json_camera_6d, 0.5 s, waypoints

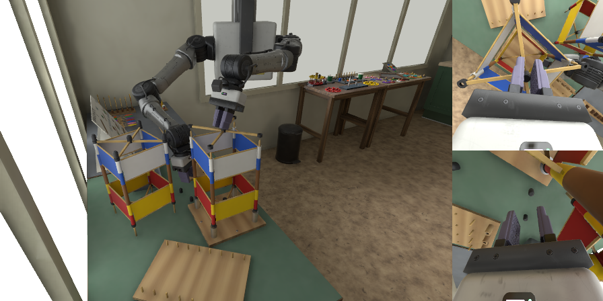R -147 101 984, 12 89 44, -44 44 -78, 32. L -14 -79 759, -26 96 9, -82 -27 50, 14. Camera 676, -1 -87 -48
{"right": {"position": [-0.147, 0.101, 0.984], "rotation": [0.890, 0.095, -0.446, -0.439, 0.443, -0.782], "gripper": 0.032}, "left": {"position": [-0.014, -0.079, 0.759], "rotation": [-0.502, -0.053, -0.863, -0.824, -0.275, 0.496], "gripper": 0.014}}

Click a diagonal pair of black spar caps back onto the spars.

{"right": {"position": [-0.139, 0.156, 0.998], "rotation": [0.872, 0.076, -0.483, -0.465, 0.431, -0.773], "gripper": 0.032}, "left": {"position": [-0.015, -0.079, 0.759], "rotation": [-0.502, -0.054, -0.863, -0.823, -0.276, 0.496], "gripper": 0.000}}
